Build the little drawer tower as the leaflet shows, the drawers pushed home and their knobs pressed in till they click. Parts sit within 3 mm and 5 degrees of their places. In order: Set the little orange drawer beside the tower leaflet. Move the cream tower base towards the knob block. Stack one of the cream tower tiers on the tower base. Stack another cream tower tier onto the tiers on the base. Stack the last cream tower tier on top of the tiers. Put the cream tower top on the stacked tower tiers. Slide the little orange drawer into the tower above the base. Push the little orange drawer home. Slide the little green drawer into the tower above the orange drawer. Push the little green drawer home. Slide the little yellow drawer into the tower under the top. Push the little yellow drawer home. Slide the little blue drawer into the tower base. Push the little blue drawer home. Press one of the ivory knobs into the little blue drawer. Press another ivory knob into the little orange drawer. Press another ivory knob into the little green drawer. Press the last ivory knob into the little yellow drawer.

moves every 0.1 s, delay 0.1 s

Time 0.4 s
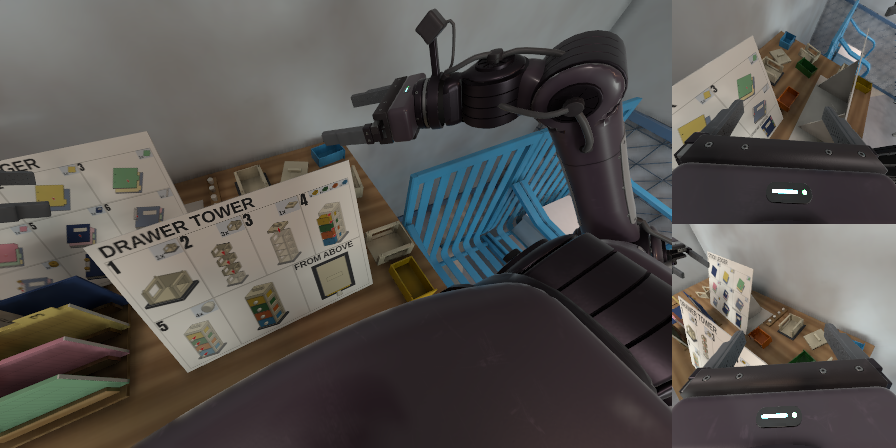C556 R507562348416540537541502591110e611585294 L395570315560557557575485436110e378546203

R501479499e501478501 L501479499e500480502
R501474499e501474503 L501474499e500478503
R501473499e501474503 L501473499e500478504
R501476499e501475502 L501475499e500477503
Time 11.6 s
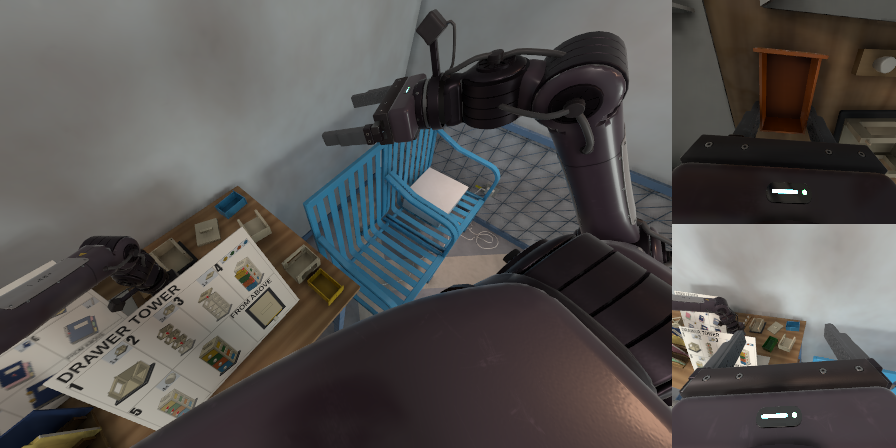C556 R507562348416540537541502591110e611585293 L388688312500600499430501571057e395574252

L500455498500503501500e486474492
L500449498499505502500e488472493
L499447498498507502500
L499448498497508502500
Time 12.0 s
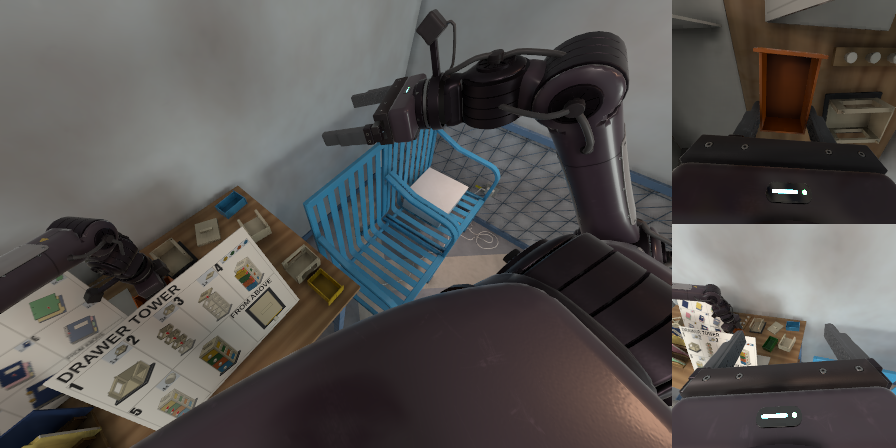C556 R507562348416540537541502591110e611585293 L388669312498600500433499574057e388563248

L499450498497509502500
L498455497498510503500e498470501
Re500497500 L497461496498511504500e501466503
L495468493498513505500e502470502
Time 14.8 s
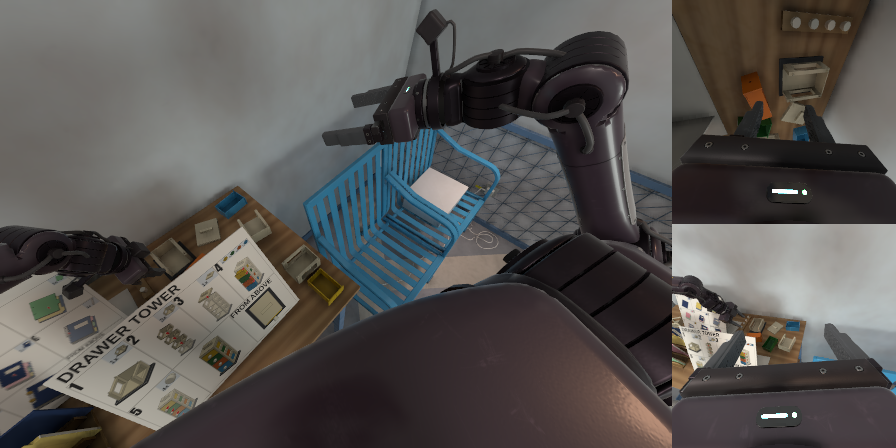C556 R507562348416540537541502591110e611585293 L383656325495593538428471563056e381556233

L516518492508491477500
L515517491507492478500
L512512493506494482500
L509508495505496488500
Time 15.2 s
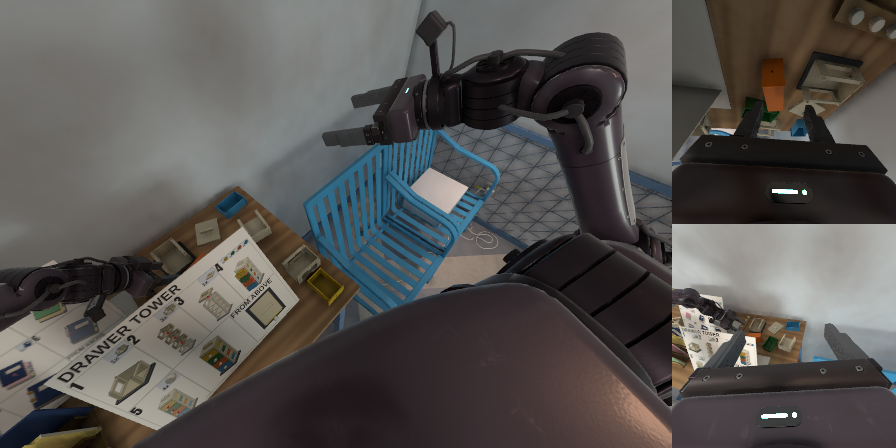C556 R507562348416540537541502591110e611585293 L389663323517586547415489551056e380563225

L505503498503497494500
L502501498501499498500
hold
hold
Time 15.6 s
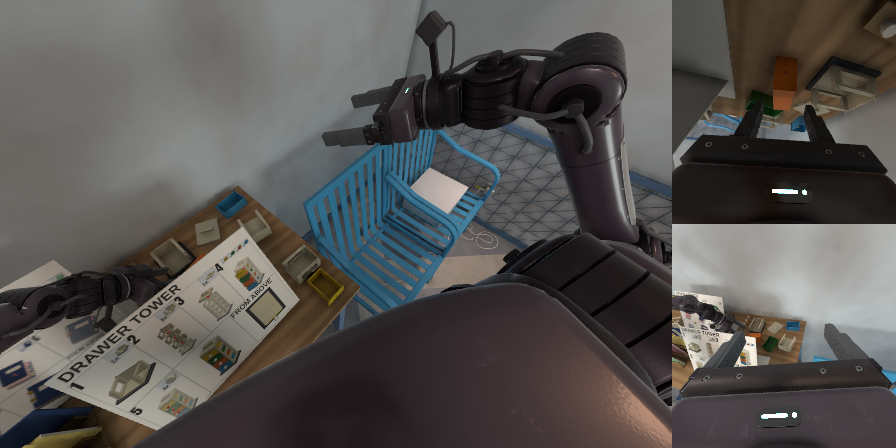C556 R507562348416540537541502591110e611585293 L392667322527580553411500545056e380566222

L503506504
L506514509
L508520513
L509523514
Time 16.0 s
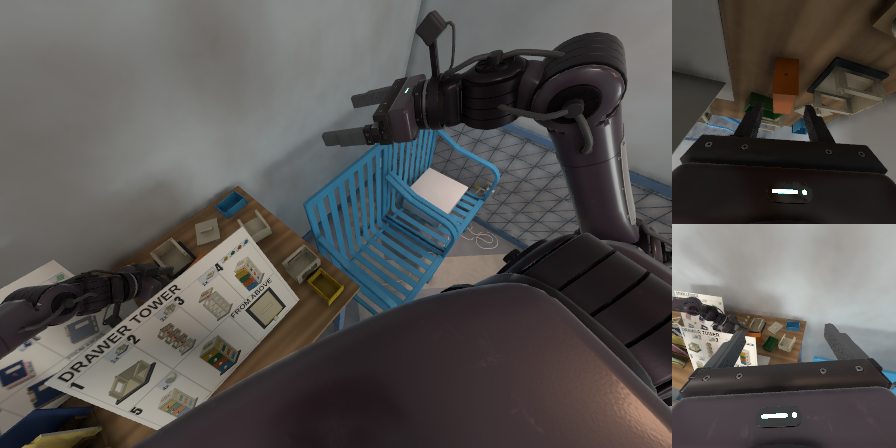C556 R507562348416540537541502591110e611585293 L393671325527580553411500546056e381569226

L508521513500500500500
L507517511
L505512508
L504509505
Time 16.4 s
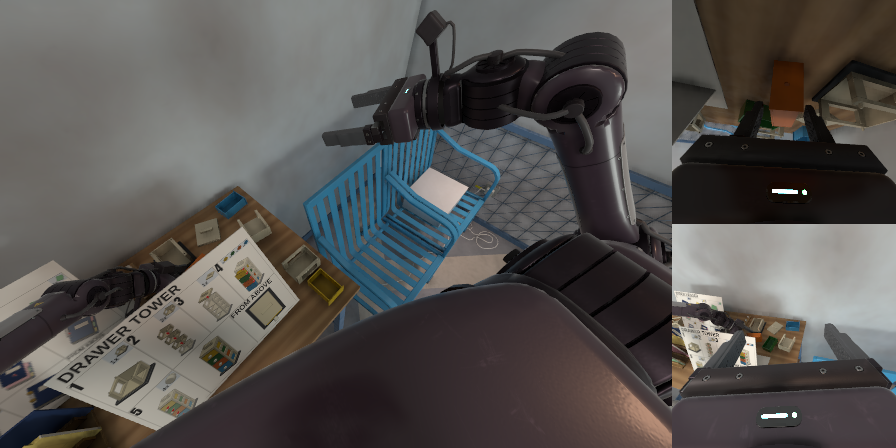C556 R507562348416540537541502591110e611585293 L396680330528580553411500546056e385575233

L502505502
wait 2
L500499499500500500460
L500499499500500500460
L500499499500500500460
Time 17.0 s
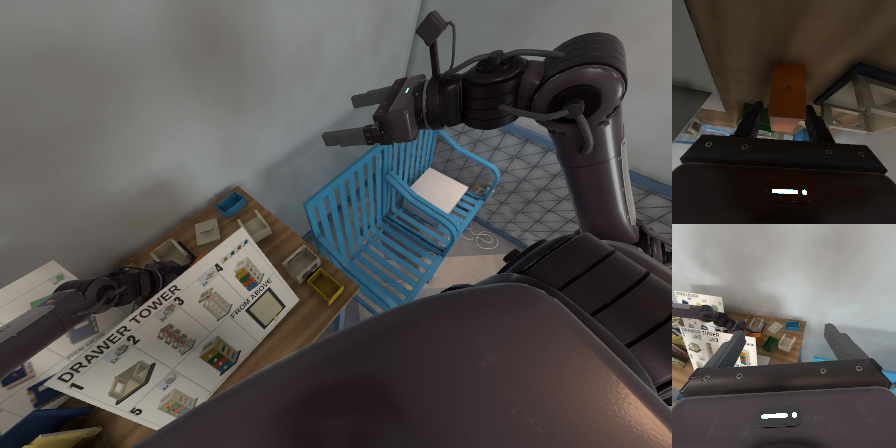C556 R507562348416540537541502591110e611585293 L397682332527580553411500546056e387577236

hold
L500499499500500500460
L500499499500500500461
hold
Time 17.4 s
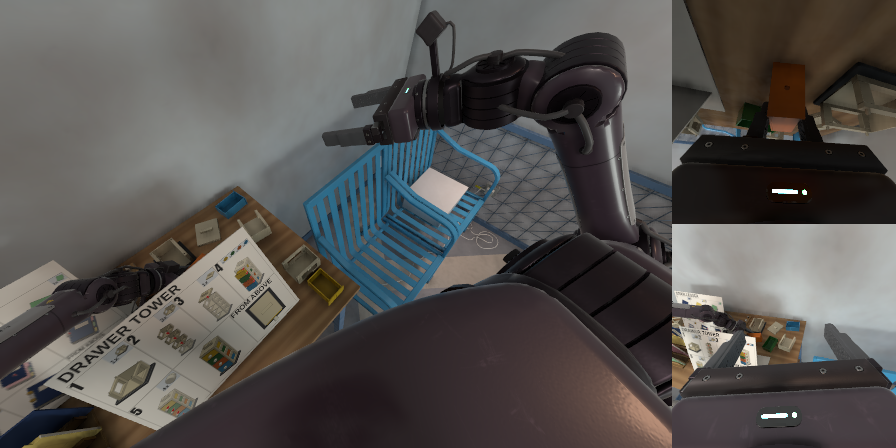C556 R507562348416540537541502591110e611585293 L397682331527580553411500546035e387577236

hold
hold
L501499499
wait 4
L500488499
L500476499e492485495
L500462499501502502500e489477491
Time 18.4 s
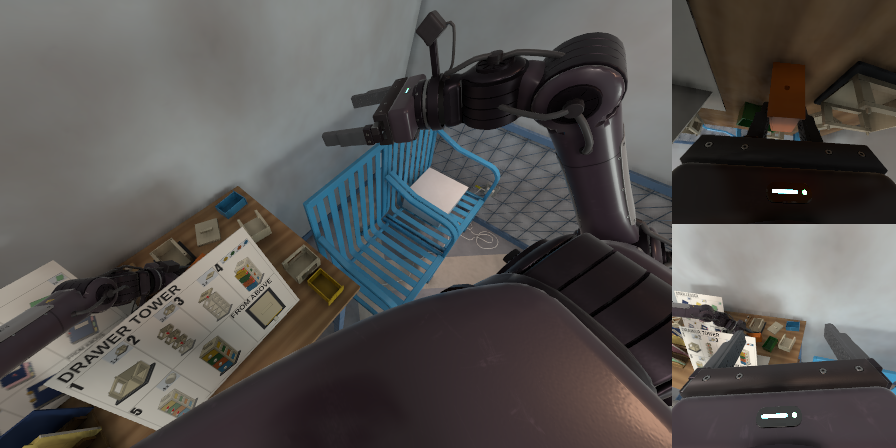C556 R507562348416540537541502591110e611585293 L397680332527580553411500546035e387576235

L500452498502506504500e488473488
L500445499504511506500e489470488
L501445499505515509500
L500444499505516510500
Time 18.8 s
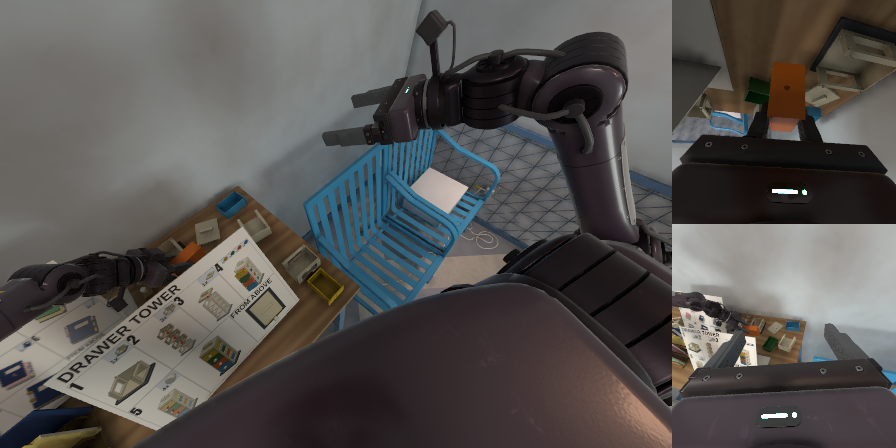C556 R507562348416540537541502591110e611585293 L397661331527580554415493553035e381564229

L500444499506516510500
L501443500506517511500
L501444500505517511500e498475494
L500445499505517510500e499474495
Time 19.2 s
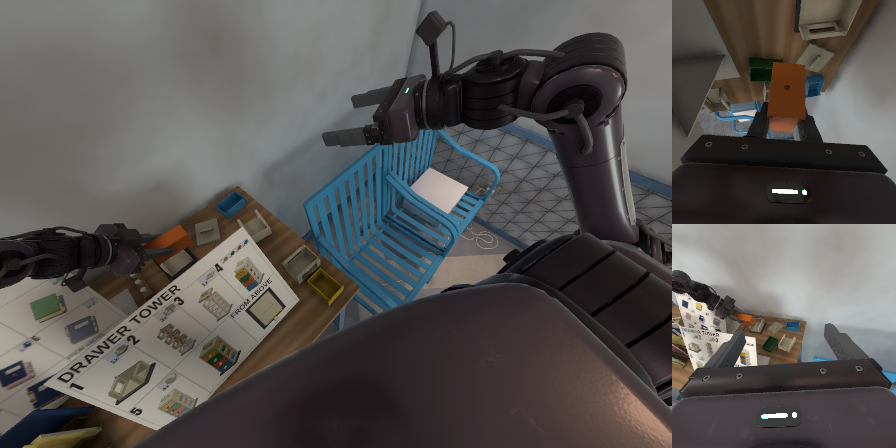C556 R507562348416540537541502591110e611585293 L397636332527580554433475570035e378553223

L501447499506516510500
L503452498506516510500
L504458498506516510500
L506464497506515510500
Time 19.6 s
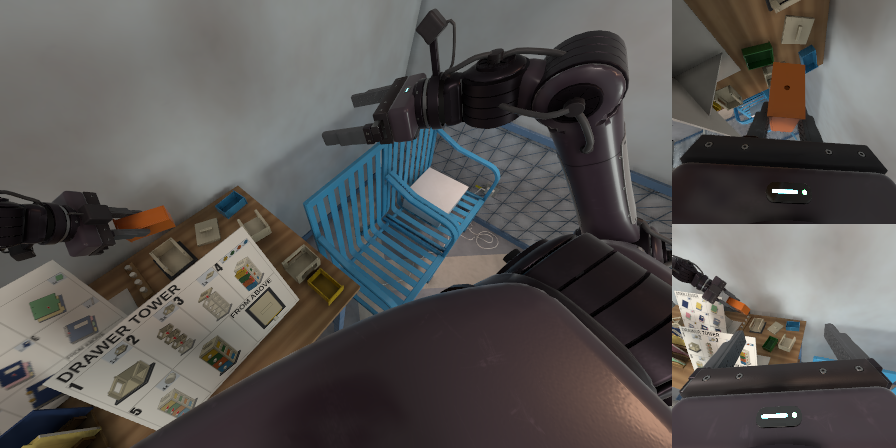C556 R507562348416540537541502591110e611585293 L397613331528579554458460581035e378543219

L508468496506515510500
L511474495507517511500
L513479494507518511500
L516484492507518511500
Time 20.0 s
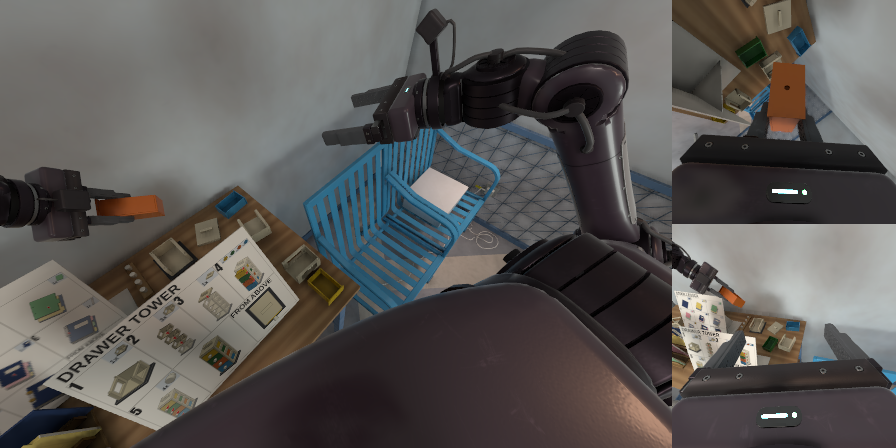C556 R507562348416540537541502591110e611585293 L401599330529578555486447584035e378539216

L518487491508518511500e501493494
L522492490510521513500
L527496488512525515500
L533498485513528517500
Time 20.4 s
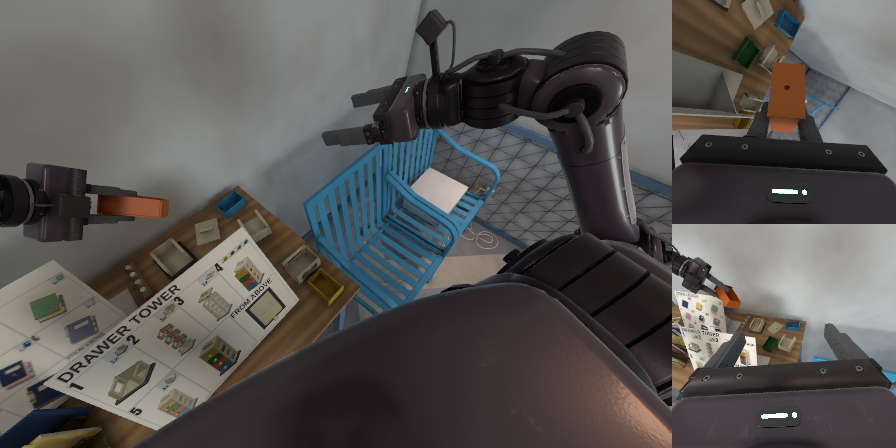C556 R507562348416540537541502591110e611585293 L409594327531577556520437575035e378537212

L536498483515531519500
L537499483516532520500
L537499483517532520500
L535499484516529518500e501499494
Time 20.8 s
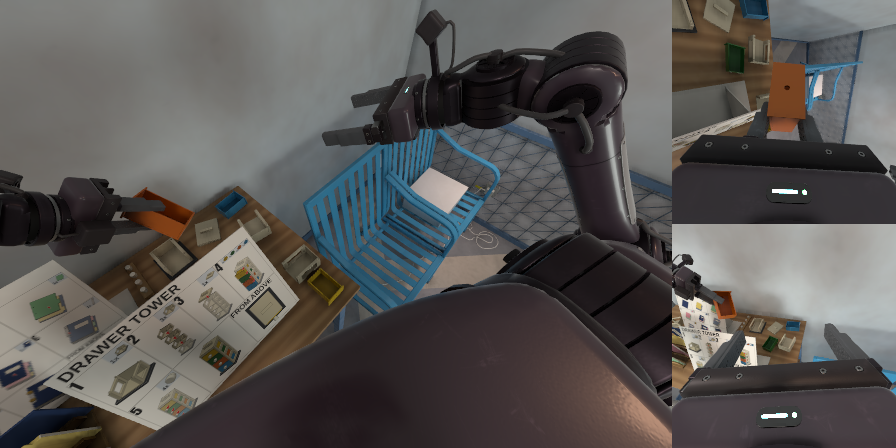C556 R507562348416540537541502591110e611585293 L424594320535574557566437541035e378538208

L532500485514526517500
L528503487513522514500
L524507489511519511500
L522512489509516510500
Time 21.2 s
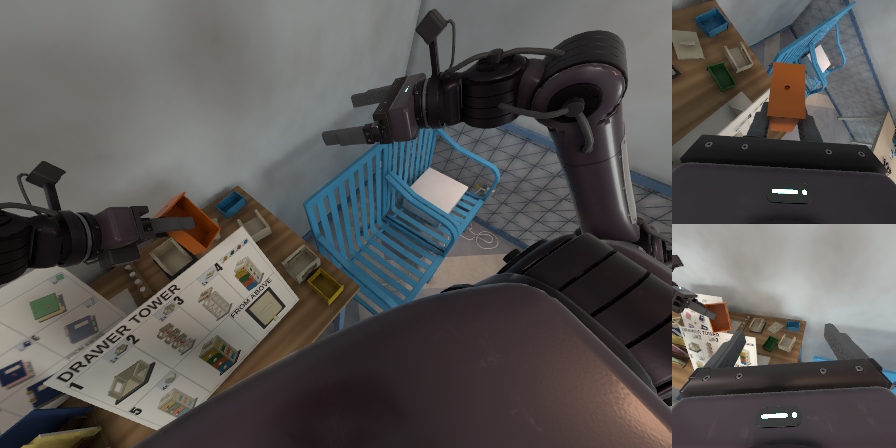C556 R507562348416540537541502591110e611585294 L438594314540570559588453496035e378538205

L522516489508514509500
L521521489508513508500
L521526489508511507500
L521531489507510506500
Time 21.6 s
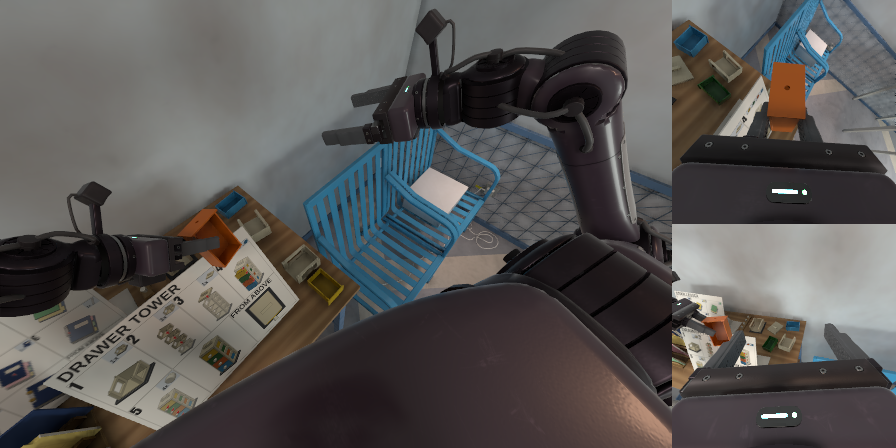C556 R507562348416540537541502591110e611585294 L447601310544569558590468471035e378540206

L521536490506509506500e498507515
L521541490506508505500
L520545490505507504500
L520548489505507503500
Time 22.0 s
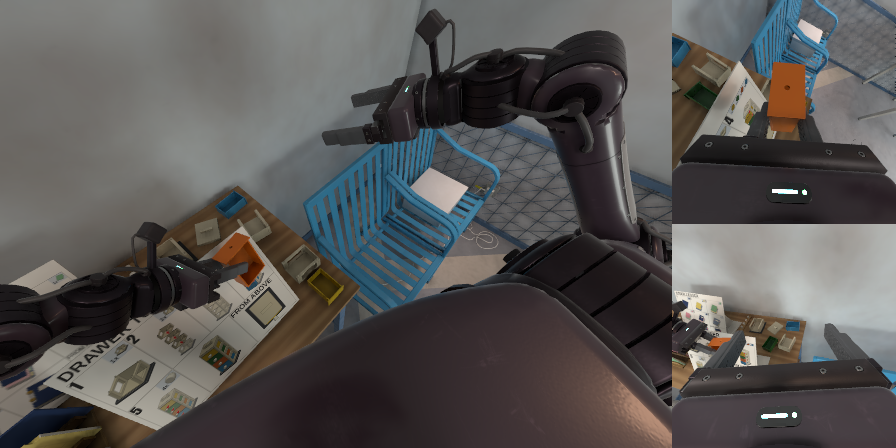C556 R507562348416540537541502591110e611585294 L456618306546567559587479455035e377545212

L521549489505506503500e502532519
L521549489505506504500e504535519
L520549489505506504500e508540516
L520550490505506503500e509539515
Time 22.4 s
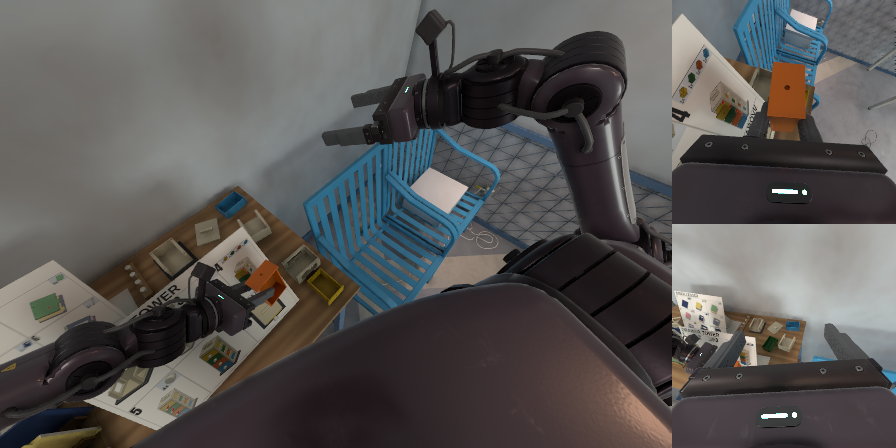C556 R507562348416540537541502591110e611585294 L466639302548565558583488446035e378558221

L521549490505506503500e512538516
L520548490505506504500e515540511
L518545490505506503500e516537509
L514535492504505502500e513526509
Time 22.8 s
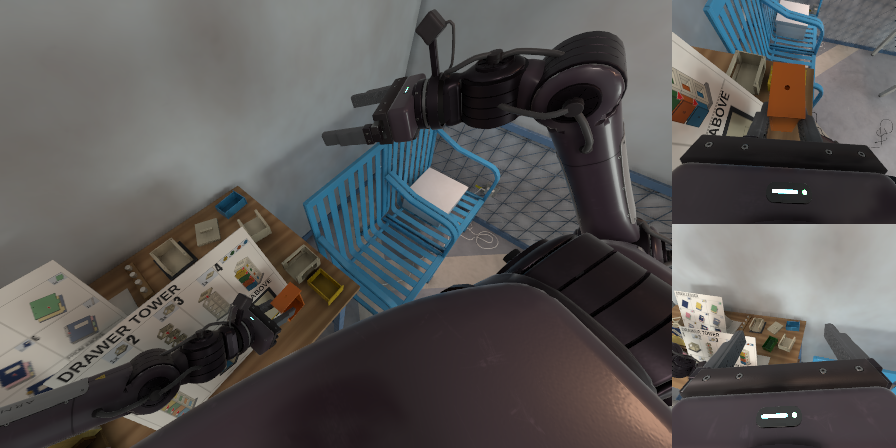C556 R507562348416540537541502591110e611585293 L475661298550564558578496437035e383575227

L509523495502503502500
L505511497
hold
hold
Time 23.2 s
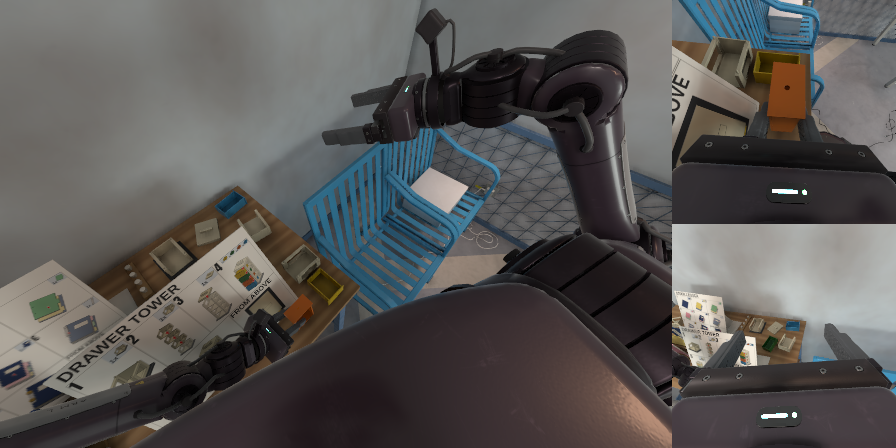C556 R507562348416540537541502591110e611584294 L479672295551563558575501433035e388583230

hold
L500506499
L500512499
L500512498
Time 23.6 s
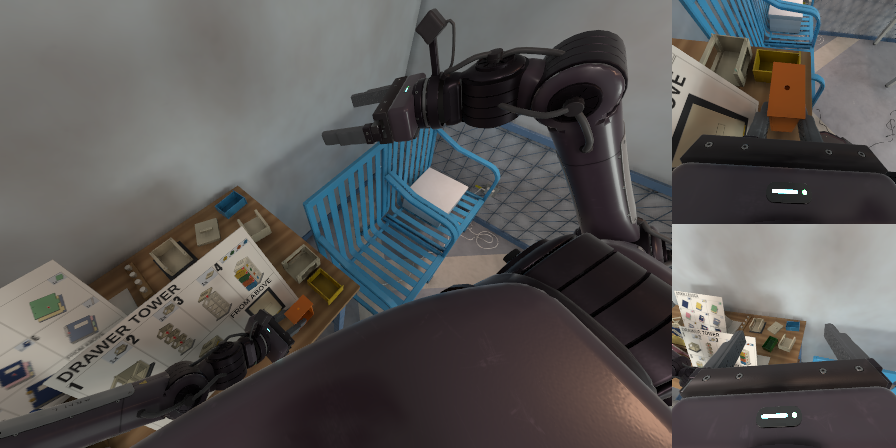C556 R507562348416540537541502591110e611584294 L479674295551563558575501433035e388584230

L500509498
L500506499
L500505499
hold
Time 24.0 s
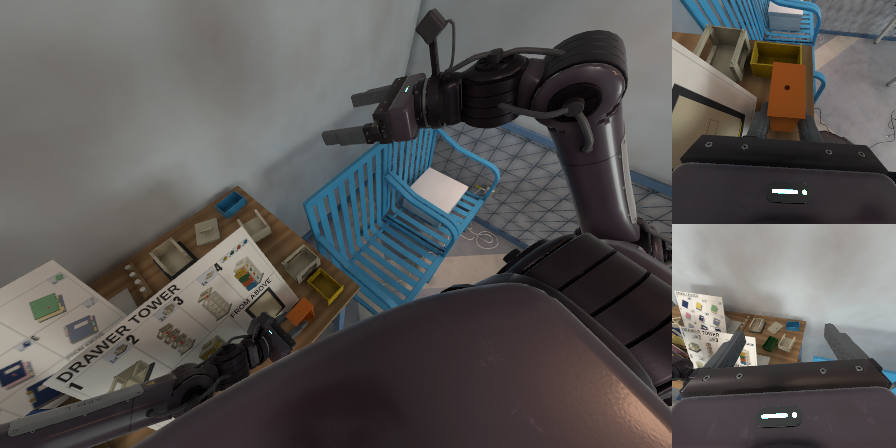C556 R507562348416540537541502591110e611584294 L479678295551563558575501434035e390586231

hold
hold
L499500499500500500523
hold
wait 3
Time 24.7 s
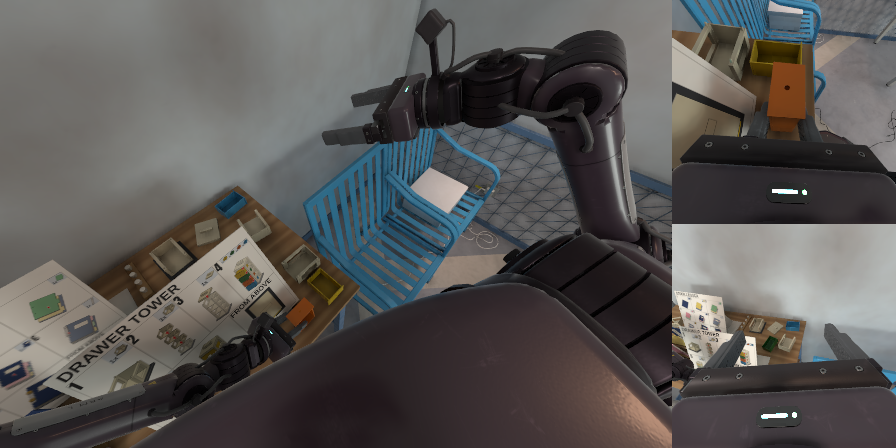C556 R507562348416540537541502591110e611584294 L479679295551563558575500433035e390587231

hold
hold
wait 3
L496492494
L491484489
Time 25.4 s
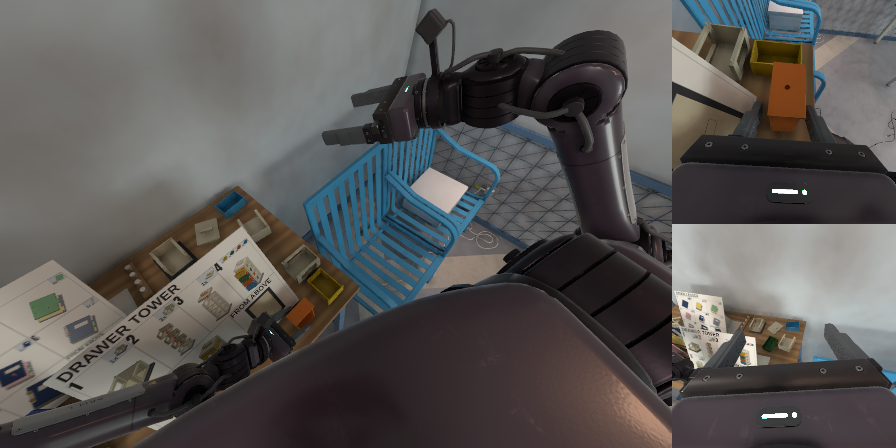C556 R507562348416540537541502591110e611584294 L479679295551563558575501433058e390587231

L487478485e487485476
L483473483e485481469
L477468485500498500500e484475467
L473464488500497500500
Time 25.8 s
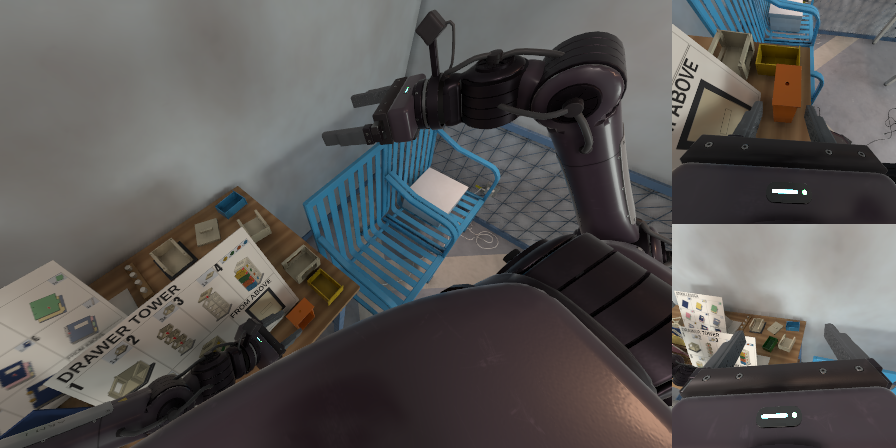C556 R507562348416540537541502591110e611585293 L474670290551564558575501434058e384580221

L470462490500496500500
L469462491500495500500
L468461491501495499500
L468461492501496499500
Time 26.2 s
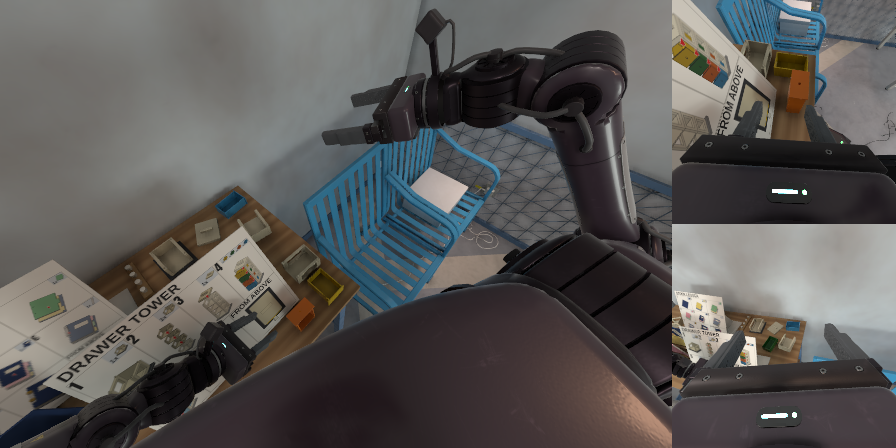C556 R507562348416540537541502591110e611585294 L461653286547564561579501439058e379566204

L466462494500496500500
L465463496500495500500
L463465498500495499500
L462466500500495499500
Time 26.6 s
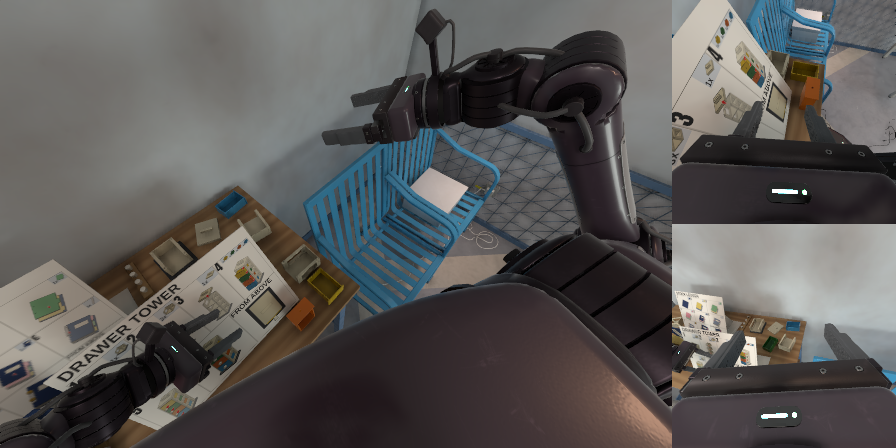C556 R507562348416540537541502591110e611585294 L446636283543563565583501444058e383554182

L461467503501495500500
L460469506501495500500
L458471508500495500500
L458471510500496500500
